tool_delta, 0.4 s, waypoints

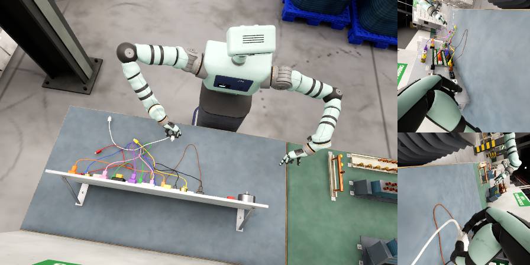R -74 1158 401, -7 87 -49, 99 0 -15, 7, tips 15 26 90, 16 52 91, 5 38 52. L 550 1118 254, 1 87 -50, 100 0 3, 60, tips 13 10 103, 13 -89 104, 5 -37 62. Base. Camera 1290, 6 93 35, 100 -6 0

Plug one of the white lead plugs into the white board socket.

R497499489499500498493t501510495i501491494m500499499 L500500500500500500501t500500501i500500500m500500499 B500500500
